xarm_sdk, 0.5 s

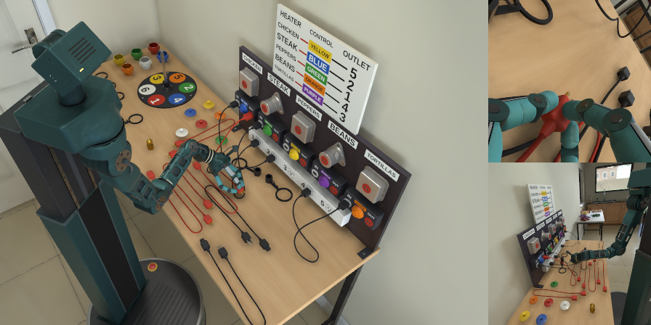R 303 381 54, 83 -26 -50, -14 -95 27, 13, tips 0 -22 152, 1 0 150, -19 11 152. Base. Camera 704 -571 1308, -25 63 -73, 92 38 1
arm.set_servo_cartesian([302.6, 380.9, 53.6, 151.3, -55.3, 16.0])
arm.set_gripper_position(75)
arm.move_thumb(0.0, -21.6, 151.8)
arm.move_index(0.7, 0.4, 150.2)
arm.move_middle(-19.0, 11.0, 151.7)
base.move(0.0, 0.0, 0.0)

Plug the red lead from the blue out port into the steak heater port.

arm.set_servo_cartesian([271.8, 351.0, 78.2, 151.3, -55.4, 23.3])
arm.set_gripper_position(2)
arm.move_thumb(0.0, -6.4, 144.7)
arm.move_index(-14.6, -7.8, 138.8)
arm.move_middle(0.1, -0.1, 141.7)
base.move(0.1, 0.0, 0.0)
